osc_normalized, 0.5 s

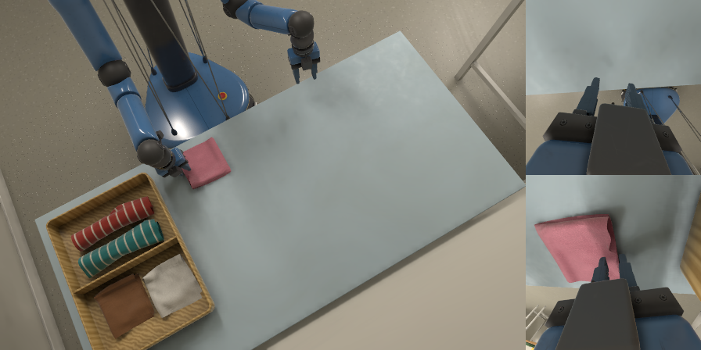R 585 -175 29, 0 22 -98, 1 -98 -22, 22. L 525 340 112, 21 0 -98, -25 -97 -6, 49. Base. Camera 1137 -102 1318, -29 11 -95, 48 88 -4

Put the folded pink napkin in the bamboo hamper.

[-0.003, -0.049, 0.041, -0.174, -0.002, 0.000, 0.52, 0.000, 0.000, 0.000, 0.000, 0.000, 0.000, -0.04, 0.000, 0.000, 0.000]
